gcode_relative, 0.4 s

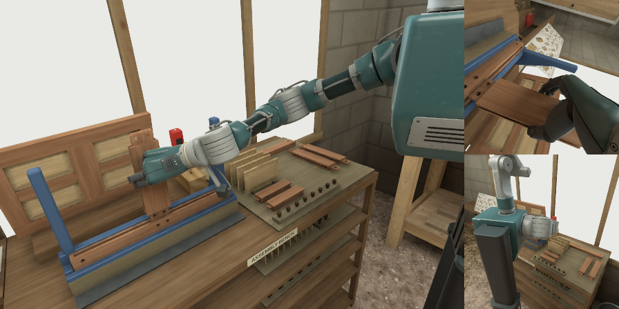R 624 174 239, 84 -33 -43, 37 93 1, 61, tips 15 8 124, 23 85 125, 7 83 125, -10 43 56, -22 42 51. Base. Camera 132 591 567, 46 -78 -43, -88 -47 -8

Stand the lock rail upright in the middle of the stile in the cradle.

G91 G1 X-1.2 Y0.3 Z-7.9 A0.0 B0.0 C0.0 S46.1
